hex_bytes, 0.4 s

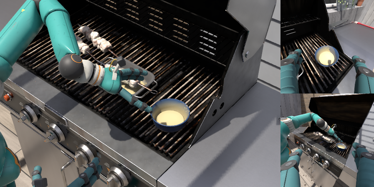R -198 837 658, 15 15 98, 97 -22 -11, 126, tips 0 -75 146, 12 74 147, -12 74 147. L -21 931 1015, 84 53 11, 12 2 -99, 126, tips 0 75 145, 12 -74 147, -12 -74 147. Camera 1078, -2 68 73, 100 4 0

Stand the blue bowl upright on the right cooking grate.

800800800800800800000800800800800800800800800800949800727800800800010800800800800800800800800800
